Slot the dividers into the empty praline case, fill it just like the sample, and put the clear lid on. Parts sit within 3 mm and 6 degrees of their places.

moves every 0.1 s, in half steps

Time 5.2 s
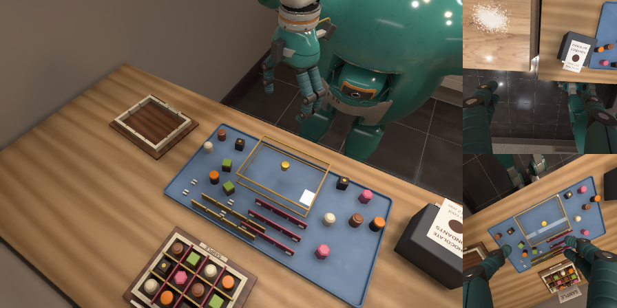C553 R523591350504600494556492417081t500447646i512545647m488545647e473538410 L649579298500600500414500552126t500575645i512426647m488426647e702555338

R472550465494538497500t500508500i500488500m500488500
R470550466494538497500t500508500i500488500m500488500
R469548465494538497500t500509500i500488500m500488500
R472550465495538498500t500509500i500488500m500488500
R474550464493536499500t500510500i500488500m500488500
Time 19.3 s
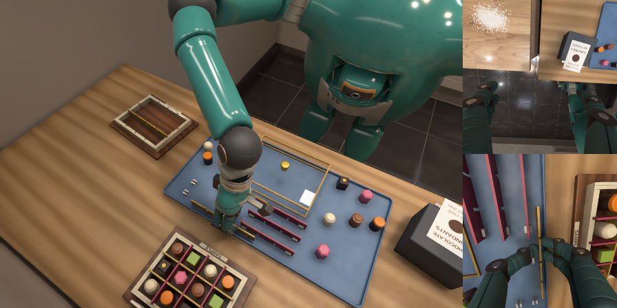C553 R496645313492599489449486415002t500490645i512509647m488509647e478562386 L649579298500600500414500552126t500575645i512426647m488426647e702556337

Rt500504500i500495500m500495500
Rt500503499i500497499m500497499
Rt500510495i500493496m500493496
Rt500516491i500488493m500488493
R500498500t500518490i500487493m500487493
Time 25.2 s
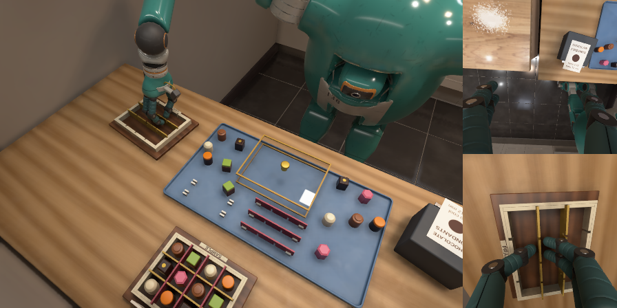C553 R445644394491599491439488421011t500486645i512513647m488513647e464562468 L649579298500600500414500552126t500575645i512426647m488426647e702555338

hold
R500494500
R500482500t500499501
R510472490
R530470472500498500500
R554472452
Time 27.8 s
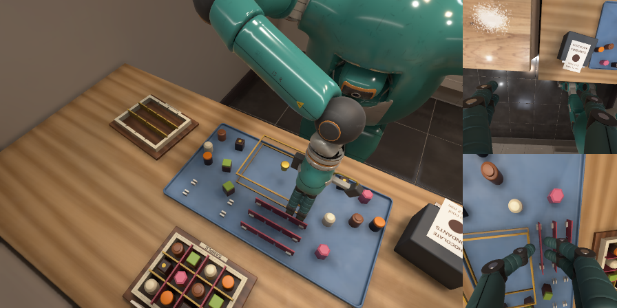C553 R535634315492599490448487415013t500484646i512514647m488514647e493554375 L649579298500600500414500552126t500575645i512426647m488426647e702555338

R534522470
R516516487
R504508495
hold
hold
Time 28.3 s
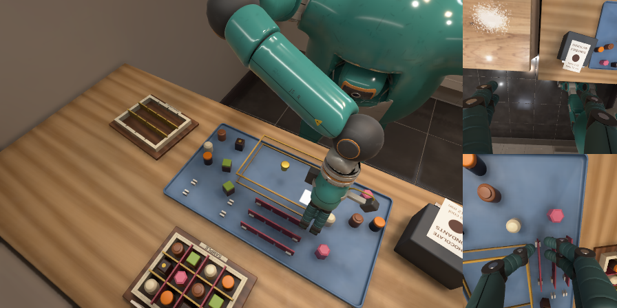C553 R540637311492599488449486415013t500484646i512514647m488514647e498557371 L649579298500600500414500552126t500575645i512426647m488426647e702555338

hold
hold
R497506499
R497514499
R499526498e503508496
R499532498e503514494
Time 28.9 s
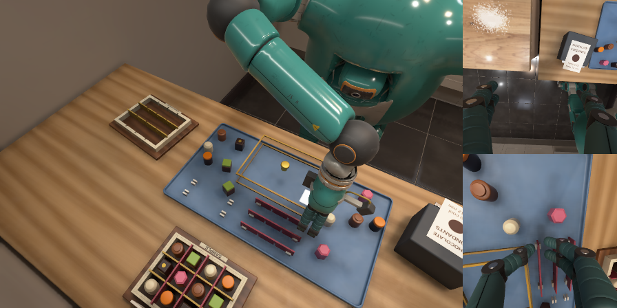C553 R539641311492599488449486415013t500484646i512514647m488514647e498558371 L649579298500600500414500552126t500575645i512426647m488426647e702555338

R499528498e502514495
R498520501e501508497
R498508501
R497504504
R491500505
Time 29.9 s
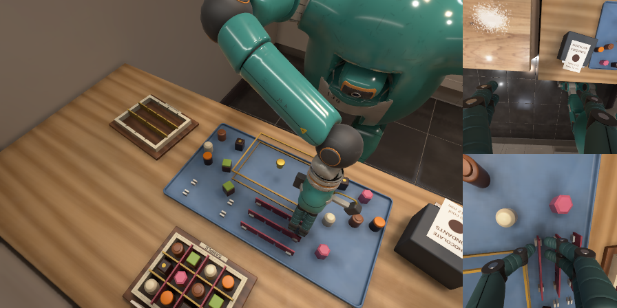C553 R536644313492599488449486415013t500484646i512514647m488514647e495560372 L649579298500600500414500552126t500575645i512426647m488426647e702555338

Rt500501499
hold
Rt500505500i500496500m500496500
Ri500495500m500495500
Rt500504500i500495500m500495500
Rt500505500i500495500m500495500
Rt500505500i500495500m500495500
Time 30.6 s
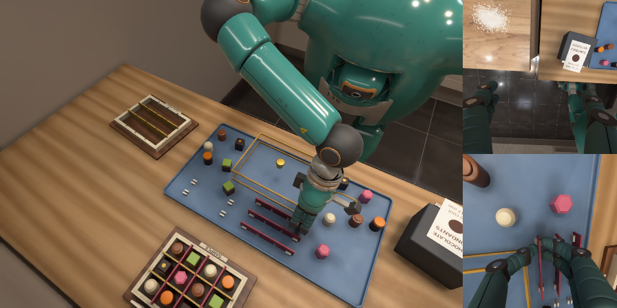C553 R536644313492599488449486415003t500490645i512509647m488509647e495560372 L649579298500600500414500552126t500575645i512426647m488426647e702555338

Rt500505500i500495500m500495500
Rt500504498i500497498m500497498
Rt500511494i500492495m500492495
Rt500517490i500487493m500487493
Rt500518490i500486493m500486493
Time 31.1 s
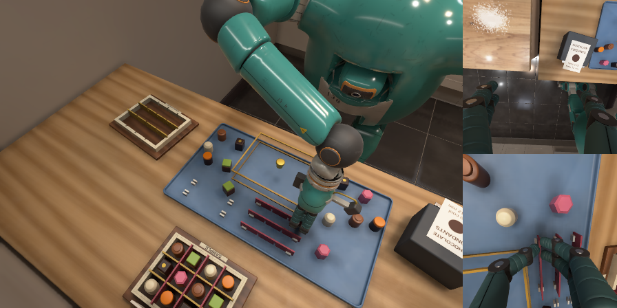C553 R536644313492599488449486415000t500492645i512507646m488507646e495560372 L649579298500600500414500552126t500575645i512426647m488426647e702555338

R500496500m500486493
R499478498
R496456502500498500500
R478446521500490500500
R455448547500480500500e451462552
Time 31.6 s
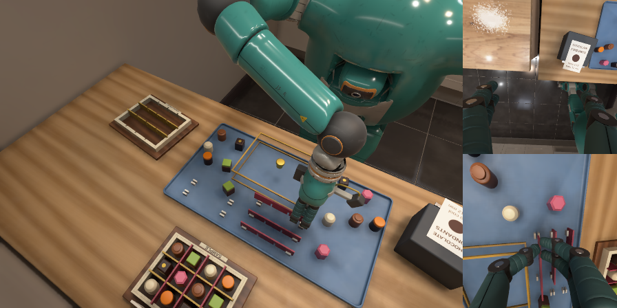C553 R534637315493599488452486413000t500493645i512507646m488507646e492556375 L649579298500600500414500552126t500575645i512426647m488426647e702555338

R435458565500470500500e430466575
R427468574502466499500e424480585
R423478579502464499500e424490594
R421486580502464499500e430496600
R419488581500464500500e438498607
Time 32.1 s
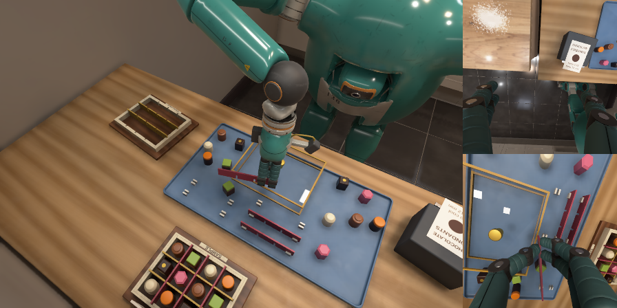C553 R517629332497599486477486404000t500493645i512507646m488507646e473550399 L649579298500600501414500552126t500575645i512426647m488426647e702555338

R419490581501464502500
R419494581503464501500
R421496580503464501500
R421496580503462501500
R421498580502462499500
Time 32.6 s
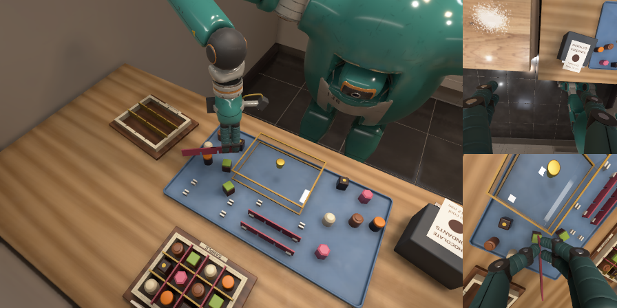C553 R493627356502599486514486402000t500493645i512507646m488507646e461554429 L649579298500600500414500552126t500575645i512426647m488426647e702555338

R419500581502462499500
R420500583501462502500
R420502583501462502500
R421504580500464500500
R420506578500464500500
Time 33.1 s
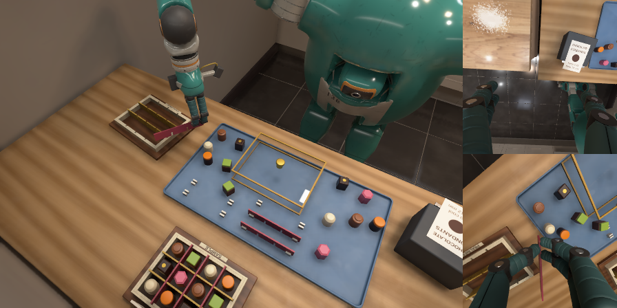C553 R474627376506599487543486411000t500493645i512507646m488507646e461559458 L649579298500600500414500552126t500575645i512426647m488426647e702555338

R421506580501462502500
R420510583503462501500
R423514579503462501500
R428520572501466502500e516512541
R440522561500472500500
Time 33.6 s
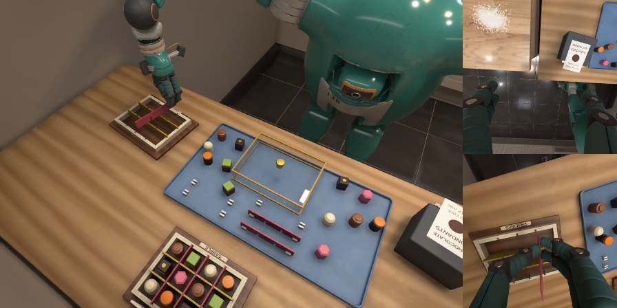C553 R451631399510599491572486432000t500493645i512507646m488507646e467561474 L649579298500600500414500552126t500575645i512426647m488426647e702555338

R459522541500480500500
R477524524501488502500
R491514509
hold
R500500500
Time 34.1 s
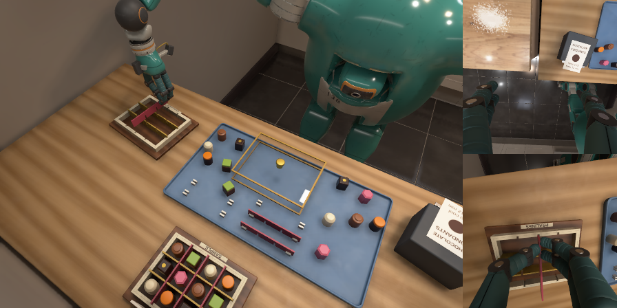C553 R445635405510599491578486439000t500493645i512507646m488507646e468562477 L649579298500600500414500552126t500575645i512426647m488426647e702555338

hold
hold
R500504496
R498508492497498499500
R499510494
R501508497
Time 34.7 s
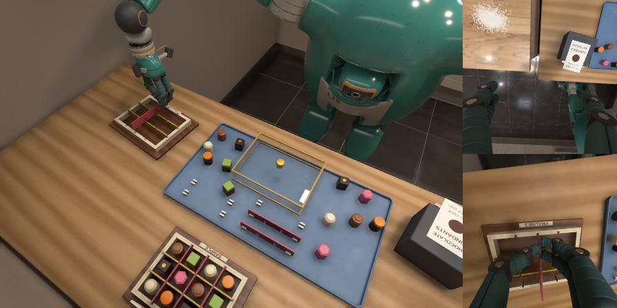C553 R445636404511599490579486440000t500493645i512507646m488507646e467562476 L649579298500600500414500552126t500575645i512426647m488426647e702555338

hold
hold
hold
R500500500498500501500
R500500500496500502500
R500502500496500502500
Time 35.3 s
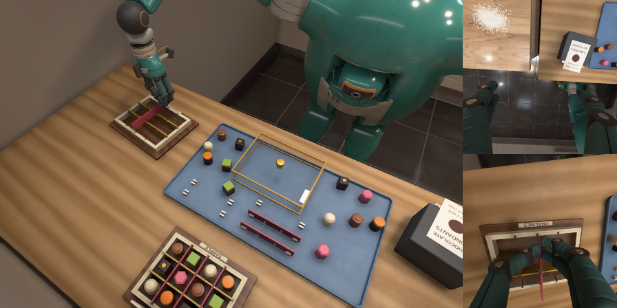C553 R445637404510599489579485440000t500493645i512507646m488507646e468562476 L649579298500600500414500552126t500575645i512426647m488426647e702555338

R498506501
R498510501
R500512500
R500512500
R500510500
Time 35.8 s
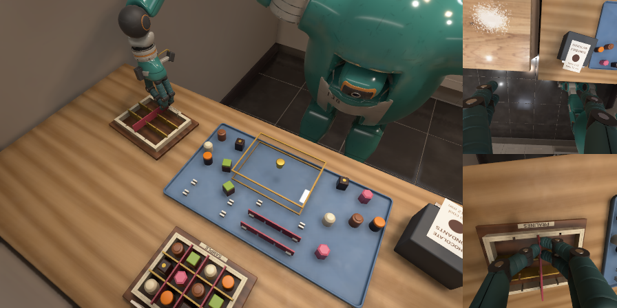C553 R445639404510599488579485440000t500493645i512507646m488507646e468562476 L649579298500600500414500552126t500575645i512426647m488426647e702555338

R500510500
R500512500
R500510500
hold
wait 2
R500500500
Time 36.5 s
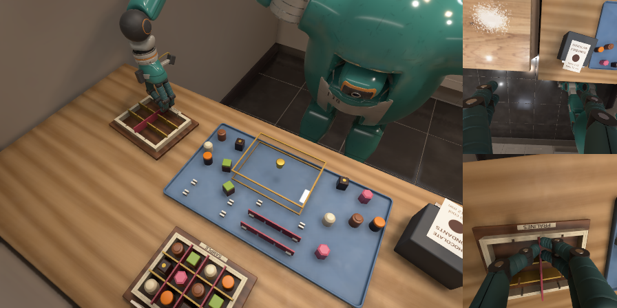C553 R445641404510599488579485440000t500493645i512507646m488507646e467562476 L649579298500600500414500552126t500575645i512426647m488426647e702555338

R500504500
R500506500
hold
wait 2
Rt500509496i500492497m500493497
Rt500499500i500499500m500499500
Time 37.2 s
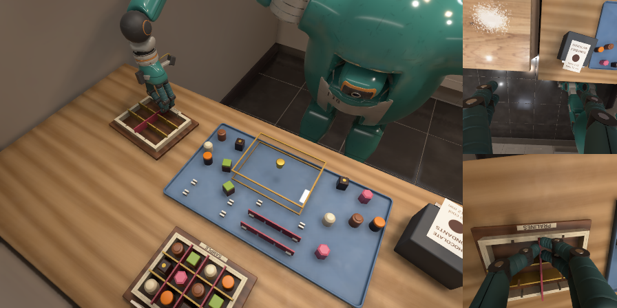C553 R445642404510599488579485440000t500493645i512507646m488507646e467562476 L649579298500600500414500552126t500575645i512426647m488426647e702555338

Rt500498500i500502500m500501500
Rt500498500i500503500m500503500
Rt500497500i500504500m500504500
Rt500495500i500505500m500506500
Rt500495500
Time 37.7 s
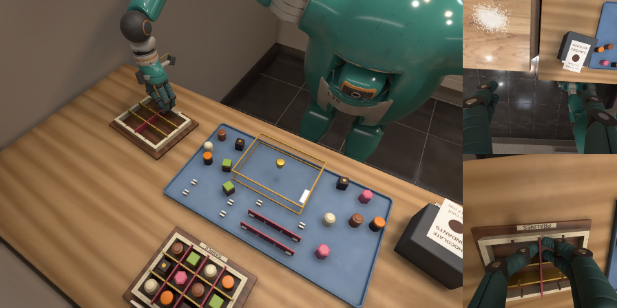C553 R445642404510599488579485440005t500489645i512511646m488511646e467562476 L649579298500600500414500552126t500575645i512426647m488426647e702555338

Ri500503500
Rt500498500
Ri500501500
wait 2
R500486500t500498500i500502500m500502500
R503474496500502500500
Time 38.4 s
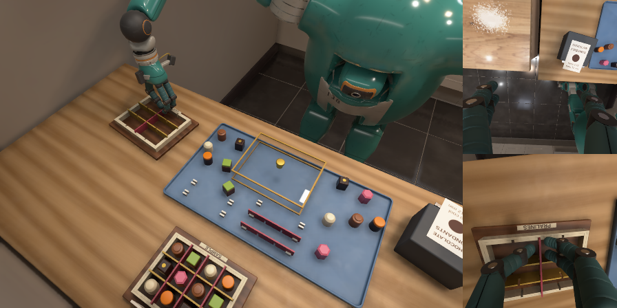C553 R445642404510599489579485440014t500484645i512515646m488515646e467562476 L649579298500600500414500552126t500575645i512426647m488426647e702555338

R518470479500510500500
R536472457500520500500
R552478437500528500500
R562484422500534500500
R567488418500536500500
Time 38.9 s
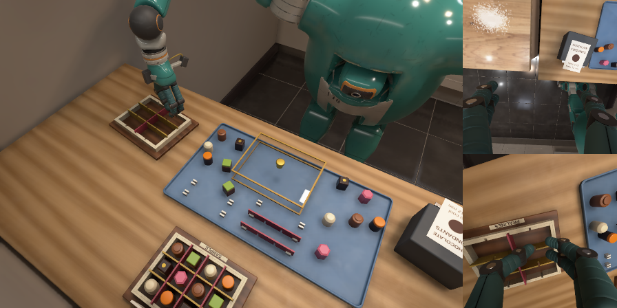C553 R454635394508599487568485428017t500482645i512516646m488516646e465561470 L649579298500600500414500552126t500575645i512426647m488426647e702555338

R568492419502538499500
R568494419501538497500
R567494418499538498500e483488418
R567496418499538498500e488484411
R567496418500538500500e493482404
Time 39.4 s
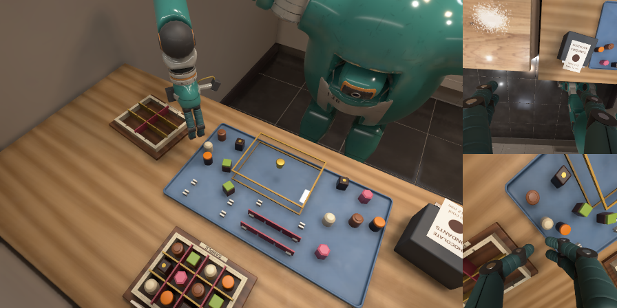C553 R473633369503599486537486408017t500482645i512516646m488516646e460558449 L649579298500600500414500552126t500575645i512426647m488426647e702555338

R568498419500538500500e498486401
R567498418499538498500e507484396
R567500418499538498500
R569500419499538498500
R568502419499538498500
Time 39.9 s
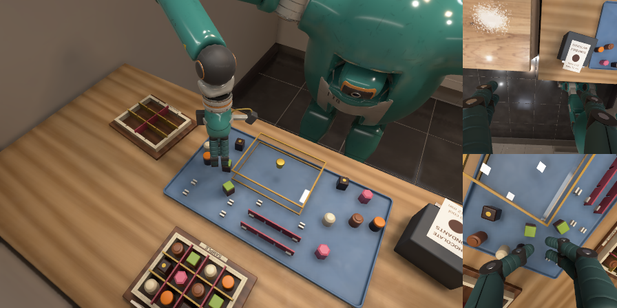C553 R491633348499599486503486401017t500482645i512516646m488516646e462554420 L649579298500600500414500552126t500575645i512426647m488426647e702555338

R567504418499538498500e537492397
R567506418500538500500e546492397
R568506419500536500500e551500401
R568508419497536499500e556504407
R566516420497536499500e561510412
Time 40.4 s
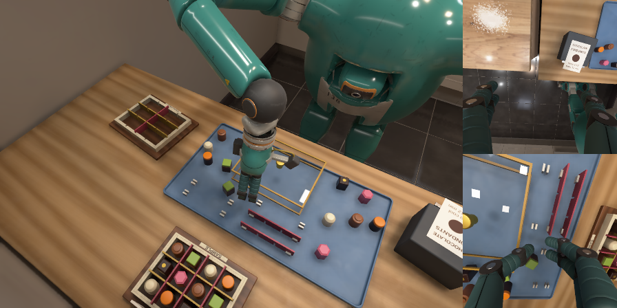C553 R507634328495599488473487405017t500482645i512516646m488517646e475554393 L649579298500600500414500552126t500575645i512426647m488426647e702555338

R559518429497534499500e561514421
R550520441499528498500
R533522461500518500500
R518520479498510501500
R507512492
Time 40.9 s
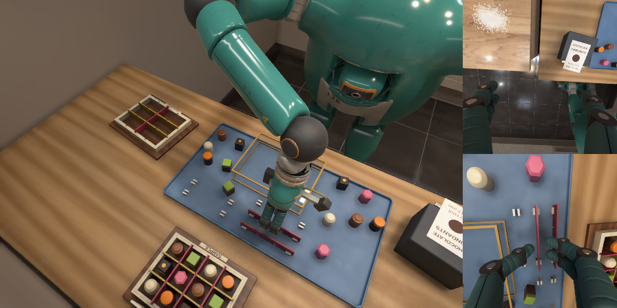C553 R521640312492599489450486415017t500482645i512516646m488517646e488558378 L649579298500600500414500552126t500575645i512426647m488426647e702555338

R501504497
hold
hold
R498504501
R498508501
R500514500
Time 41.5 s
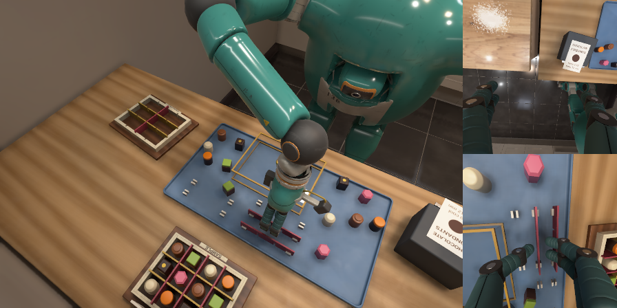C553 R520641312492599488449486415017t500482645i512516646m488517646e488559378 L649579298500600500414500552126t500575645i512426647m488426647e702555338

R500518500
R500516500
R500512500
hold
hold
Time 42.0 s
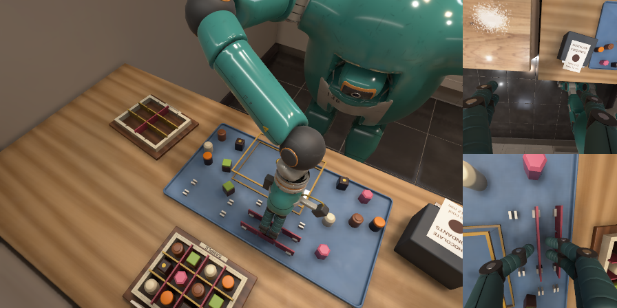C553 R521644312492599488450486415017t500482645i512516646m488517646e488561377 L649579298500600500414500552126t500575645i512426647m488426647e702555338

hold
Rt500505500i500495500m500495500
hold
Rt500505500
Rt500505500i500495500m500495500
Rt500505500i500495500m500495500
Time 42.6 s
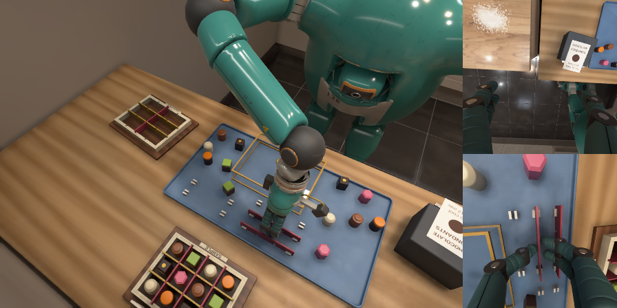C553 R521644312492599488450486415007t500488645i512511647m488511647e488561377 L649579298500600500414500552126t500575645i512426647m488426647e702555338

Rt500505500i500495500m500495500
Rt500505500i500495500m500495500
Rt500503499i500498499m500498499
Rt500510495i500492496m500493496
Rt500517490i500487493m500488493
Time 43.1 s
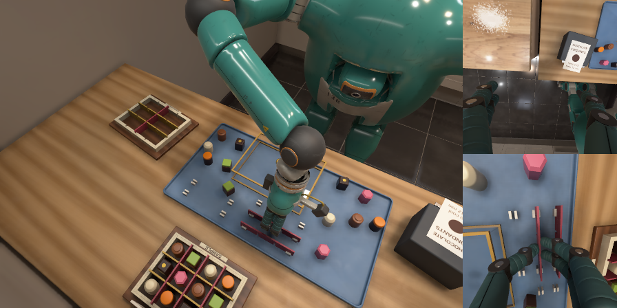C553 R521644312492599488450486415000t500491646i512508647m488508647e488561377 L649579298500600500414500552126t500575645i512426647m488426647e702555338

R500492500t500518490i500486493m500486493
R500474500t500518490i500486493m500486494
R490460510500494500500
R472454529500484500500e471468539
R453460547502474499500e454470557
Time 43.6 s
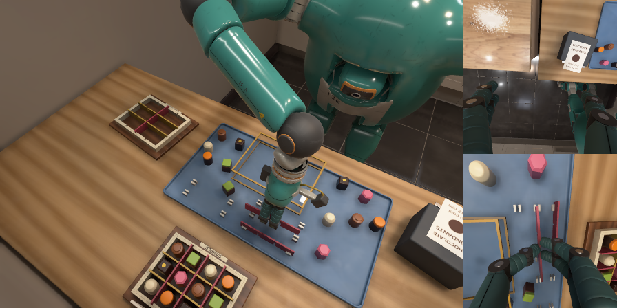C553 R518637315493599488454486412000t500493645i512507646m488507646e485556382 L649579298500600500414500552126t500575645i512426647m488426647e702555338

R440470561502468499500e440482574
R435478565500466500500e440488581
R435484568500464500500e442494586
R434484566500462500500e450496587
R432488567502462499500e456502586
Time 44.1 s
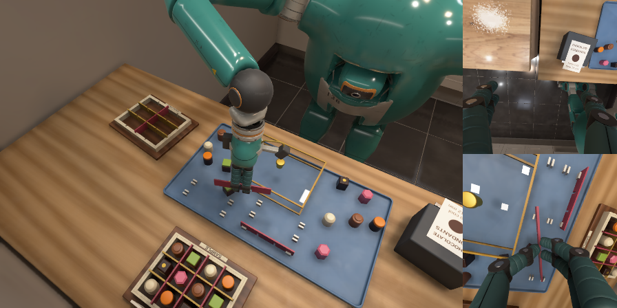C553 R501631332497599486484485402000t500493645i512507646m488507646e469553403 L649579298500600500414500552126t500575645i512426647m488426647e702555338

R432492567503464501500e463502586
R434492566501464502500
R435494568500464500500
R435494568502464499500
R433496569502462499500
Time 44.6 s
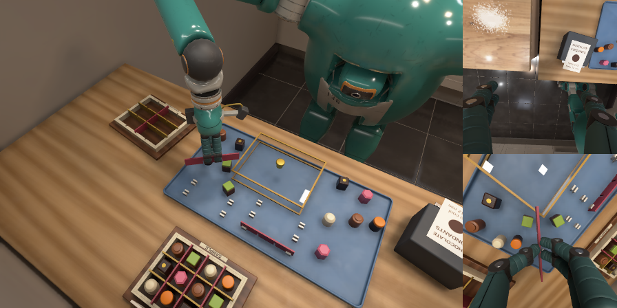C553 R485629348502599485514485402000t500493645i512507646m488507646e461555427 L649579298500600500414500552126t500575645i512426647m488426647e702555338

R434496566500462500500
R434498566501464502500
R434500566501464502500
R434502566500462500500
R434504566500462500500
